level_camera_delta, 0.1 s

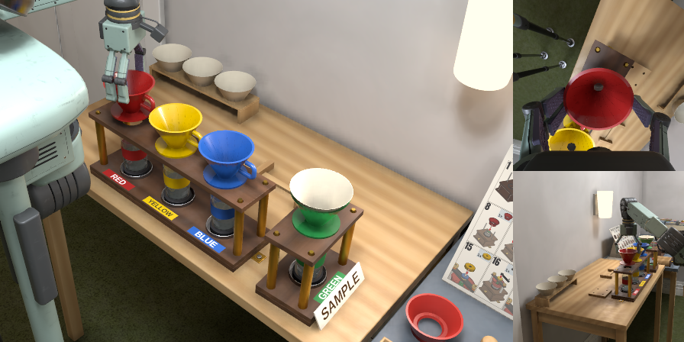R -223 659 1090, 0 100 0, 25 0 97, 101. Base. Camera 906, 4 62 78, 100 -6 0

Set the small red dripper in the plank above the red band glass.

R499508500500500500495 B500500500
